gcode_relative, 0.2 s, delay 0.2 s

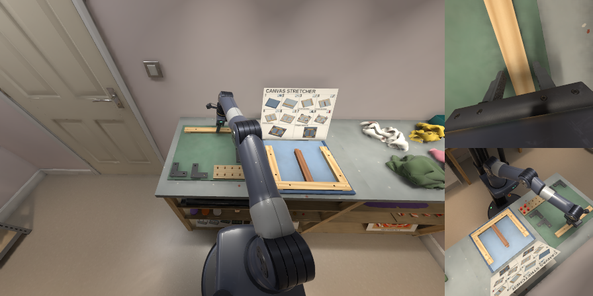R 741 202 41, 5 22 -97, 100 0 5, 52. Base. Camera 20 156 682, 65 1 -76, 2 -100 0

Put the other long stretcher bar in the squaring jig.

G91 G1 X-0.2 Y-0.1 Z-1.8 A-0.1 B0.1 C0.0 S12.5
